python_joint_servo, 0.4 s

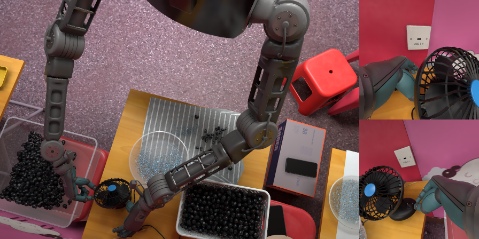R joints 44 19 -55 45 111 -35 -16, 657 -70 46, -14 75 -65, 98 18 0, 0, tips 15 38 124, 16 56 125, 6 44 74, -10 40 66. L joints 38 18 -55 64 18 -29 77, 683 48 47, 20 -56 -80, -96 -26 -6, 92, tips 15 7 124, 21 -100 126, 4 -100 125, -13 -101 121. Torso joints 190. Base. Camera 529 195 1150, -22 -10 -97, -44 90 1
right.servo_j([0.763, 0.335, -0.953, 0.788, 1.940, -0.607, -0.282])
right.gripper.move(0.000)
right.move_thumb(0.015, 0.038, 0.124)
right.move_index(0.016, 0.056, 0.125)
right.move_middle(0.006, 0.044, 0.074)
right.move_ring(-0.010, 0.040, 0.066)
left.servo_j([0.669, 0.310, -0.964, 1.119, 0.306, -0.512, 1.352])
left.gripper.move(0.092)
left.move_thumb(0.015, 0.007, 0.124)
left.move_index(0.021, -0.100, 0.126)
left.move_middle(0.004, -0.100, 0.125)
left.move_ring(-0.013, -0.101, 0.121)
torso.move(0.190)
base.move(0.000, 0.000, 0.000)

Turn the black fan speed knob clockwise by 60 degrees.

right.servo_j([0.769, 0.325, -0.950, 0.772, 1.940, -0.610, -0.288])
right.move_ring(-0.010, 0.040, 0.067)
left.servo_j([0.668, 0.310, -0.964, 1.119, 0.306, -0.512, 1.352])
left.move_thumb(0.015, 0.007, 0.125)
